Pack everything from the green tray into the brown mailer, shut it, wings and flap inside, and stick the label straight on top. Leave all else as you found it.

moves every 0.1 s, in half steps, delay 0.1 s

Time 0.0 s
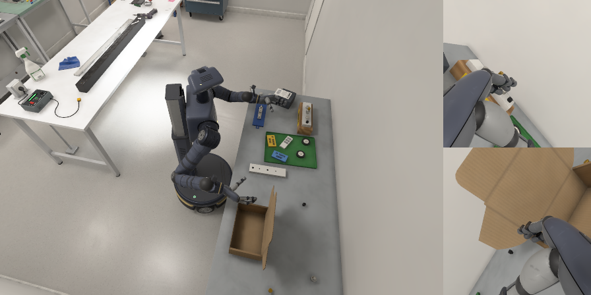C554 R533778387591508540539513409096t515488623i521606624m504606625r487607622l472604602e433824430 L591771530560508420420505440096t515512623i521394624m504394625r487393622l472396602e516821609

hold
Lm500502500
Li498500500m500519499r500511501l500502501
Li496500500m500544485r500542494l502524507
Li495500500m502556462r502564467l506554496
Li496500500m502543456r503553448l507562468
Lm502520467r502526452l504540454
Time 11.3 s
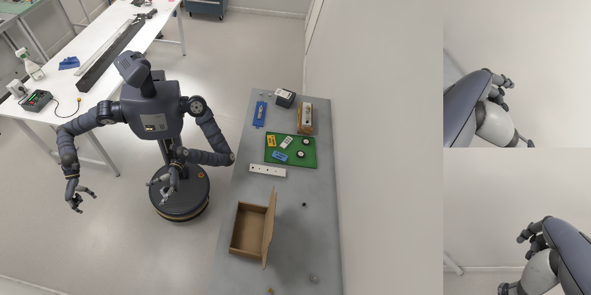C554 R338770364556577469452500412047t515504624i515589626m506543575r490540566l479539560e280759465 L429729357422508438438505579072t515512623i515395624m506457574r490460566l478461560e505779434

hold
R502500501
hold
hold
L500500500
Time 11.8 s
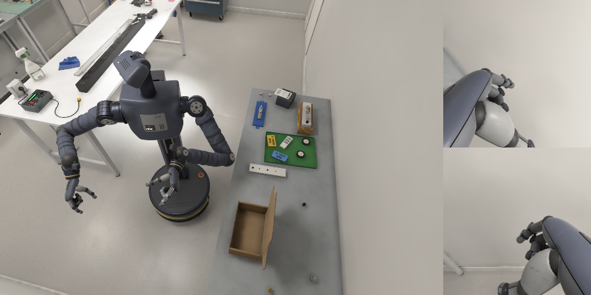C554 R338770364556577469452500412047t515504624i515589626m506543575r490540566l479539560e281759465 L429729357422508438438505579072t515512623i515395624m506457574r490460566l478461560e505779434

L504502500t500494502i500511502 B500500500
L519508504504496500500t500488501i500516501
L538518511510490499500i500514501
L561530515515484498500t500489500i500504500
L578538518518480497500t500497500i500504500e544494543
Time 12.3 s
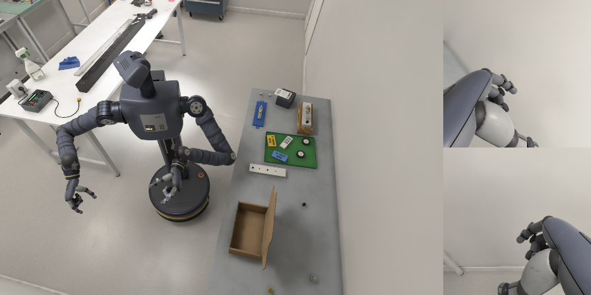C554 R338770363556577469452500412047t515504624i515589626m506543575r490540566l479539560e281759465 L435732358425512435435501576053t515501624i515410625m506457574r490460566l478461560e509779439

L586542519520478498500t500486501i500515500m500500498r500500498l501500498e553488548
L591544519523478497500t500497500i500503500m501500500r500500499l501500500e551486551
L590544521523478497500t500499500i500496500m500500501e547484554
L590544521523478497500t500504499r500500501l500500501e545480553
L590544521523476497500e545476553
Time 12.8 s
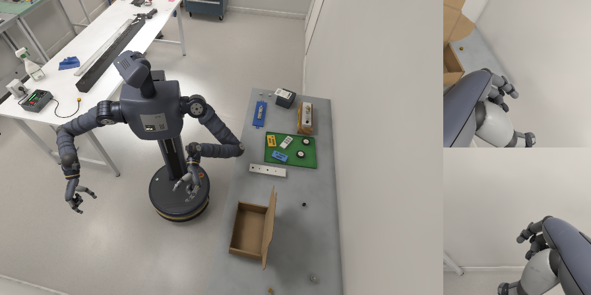C554 R338770363556577469452500412047t515504624i515589626m506543575r490540566l479539560e281759465 L459744363440527425421489560044t515494625i515413626m506457574r490460565l479461559e523775453

L591544519521476496500e541472552
L589544518521476496500e538470553
L590546521523476497500
L589544523523476497500
L590542525523476497500
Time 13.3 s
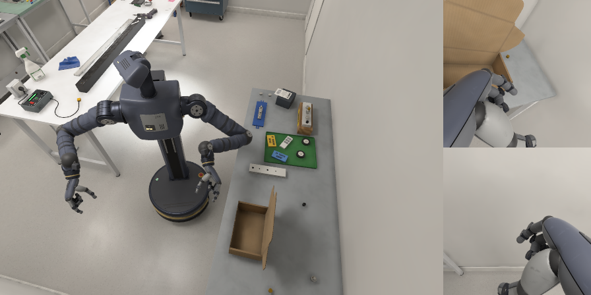C554 R338770363556577469452500412047t515504624i515589626m506543575r490540566l479539560e281759465 L485758369458545421409481538047t515495624i515410626m506457575r490460566l479461560e534767468

L588542529523476497500e531458546
L587540533521476496500e529454545
L588538536520474498500e523458547
L585538541520472498500e518460544
L585536546518472497500
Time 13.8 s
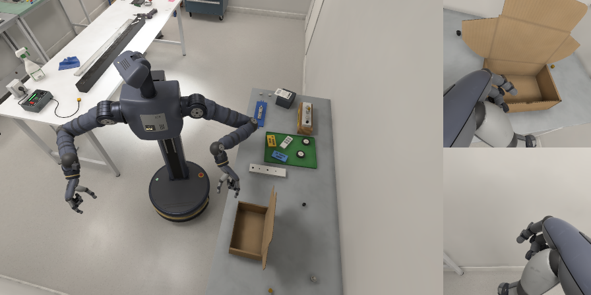C554 R338770364556577469452500412047t515504624i515589626m506543575r490540566l479539560e281759465 L510769378477561424403478512047t515495624i515410626m506457575r490460566l479461560e541755482

L581534551518472497500
L578532556518472497500
L578530560515472498500
L576528564515470498500
L571524568515470498500e483516548
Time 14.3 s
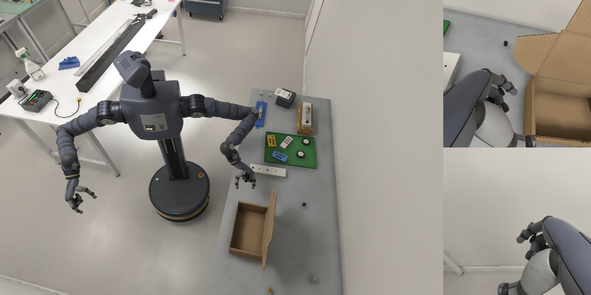C554 R338770363556577469452500412047t515504624i515589626m506543575r490540566l479539560e281759465 L533779393498573431403481483047t515495624i515410626m506457575r490460566l479461560e539753495

L568522573513470498500e478518549
L565520578511470497500e472520551
L560516582509470496500e469520552
L557514585509470496500e467518552
L553514587509470496500e465516551
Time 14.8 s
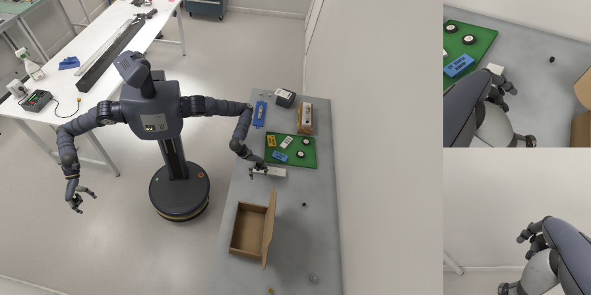C554 R338770364556577469452500412047t515504624i515589626m506543575r490540566l479539560e280759465 L552784414517580442412486455047t515495624i515410626m506457575r490460566l479461560e532758510

L552512589508470495500e463514550
L551510591508470495500e463512550
L549508590507470497500e463508546
L549508590507472497500e465504542
L549508590507472497500e467502541
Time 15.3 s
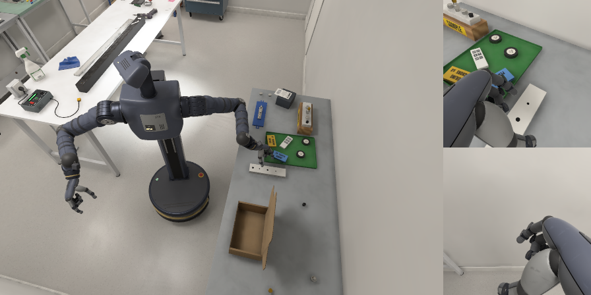C554 R338770364556577469452500412047t515504624i515589626m506543575r490540566l479539560e281759465 L566787439534582454427492432047t515495624i515410626m506457575r490460566l479461560e522761523

L549510590506470494500e468502534
L549512585506472494500e462522521
L549522578507474497500e463532511
L547534563505478499500e478520506
L540548538504484498500e491510499
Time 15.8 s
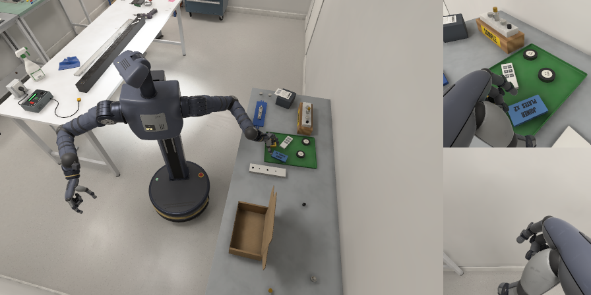C554 R338770364556577469452500412047t515504624i515589626m506543575r490540566l479539560e281759465 L580791463546583469446499416047t515495624i515410626m506457575r490460566l479461560e513765529

L534552518502490497500e499508495
L521544503
L511528497
L504512498
L500502500
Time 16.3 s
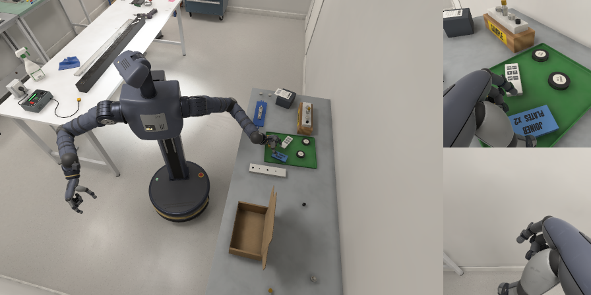C554 R338770363556577469452500412047t515504624i515589626m506543575r490540566l479539560e281759465 L587802466549583473451500413047t515495624i515410626m506457575r490460566l479461560e513767527

hold
hold
L503506499
L507514497
L510526494
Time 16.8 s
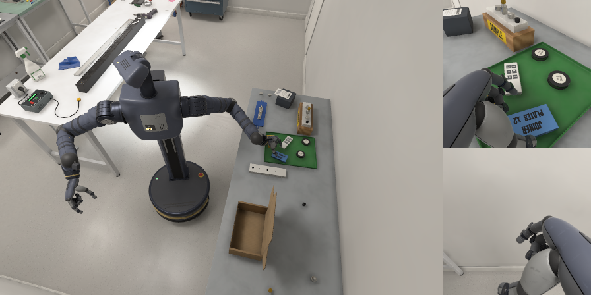C554 R338770364556577469452500412047t515504624i515589626m506543575r490540566l479539560e281759465 L588803466549583473451500413047t515495624i515410626m506457575r490460566l479461560e513767527

L513536494
L513538494e507504488
L511534493
L509530496
L507526497
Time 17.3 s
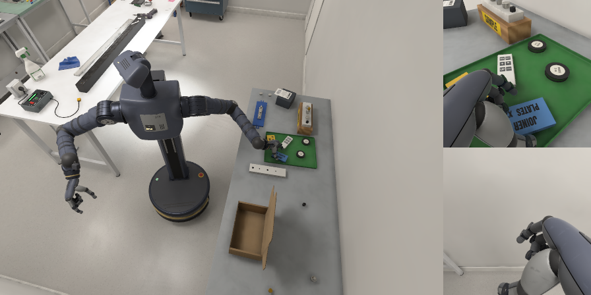C554 R338770364556577469452500412047t515504624i515589626m506543575r490540566l479539560e281759465 L591813464549583473451500413047t515495624i515410626m506457575r490460566l479461560e514769524

L501518498
L501510498
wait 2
L500500500
hold
Lt500494500i500504500
Lt500493500i500505500
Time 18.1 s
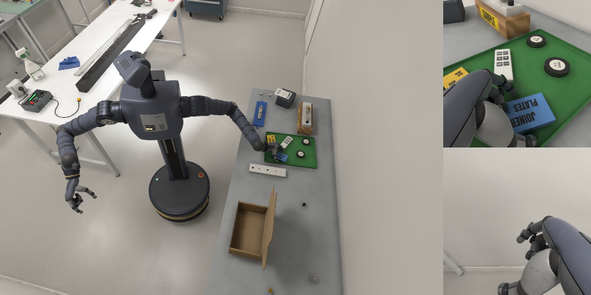C554 R338770364556577469452500412047t515504624i515589626m506543575r490540566l479539560e281759465 L592816464549583473451500413046t515495624i515411626m506457575r490460566l479461560e513771523

hold
Lt500495500i500505500
Lt500496500i500505500
hold
Lt500497500i500505500
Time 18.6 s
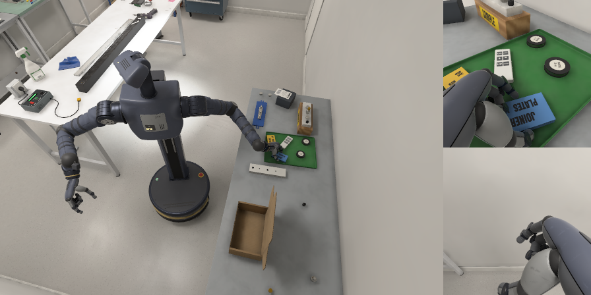C554 R338770364556577469452500412047t515504624i515589626m506543575r490540566l479539560e281759465 L592816464549583473451500413034t515487624i515419626m506457575r490460566l479461560e513771523

Lt500497500i500505500
Lt500497500i500505500
Li500503500
Lt501491499i501509499m500500497r500500498l500500498
Lt501484498i501515497r500500497l501500497
Lt501483498i501517497m500500497
Lt501481497i501518497m500500497r500500497l501499497
Lm500500497r500500497
